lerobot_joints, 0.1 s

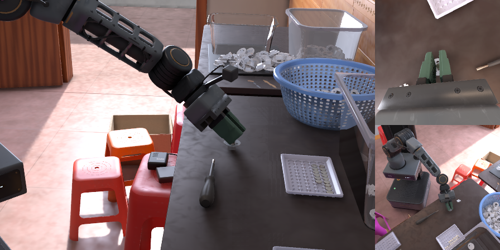R joints -57 45 79 113 -24 86, 487 524 36, 68 35 -64, 44 -90 -2, 11. Torso joints 272. Camera 1092 -147 463, -68 61 -42, 66 75 2
{"j1.pos": -56.9, "j2.pos": 44.7, "j3.pos": 78.9, "j4.pos": 112.9, "j5.pos": -24.4, "j6.pos": 86.4, "grip.pos": 11, "t1.pos": 271.6}

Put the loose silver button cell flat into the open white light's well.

{"j1.pos": -56.9, "j2.pos": 44.8, "j3.pos": 79.2, "j4.pos": 112.2, "j5.pos": -24.3, "j6.pos": 87.2, "grip.pos": 9, "t1.pos": 271.6}
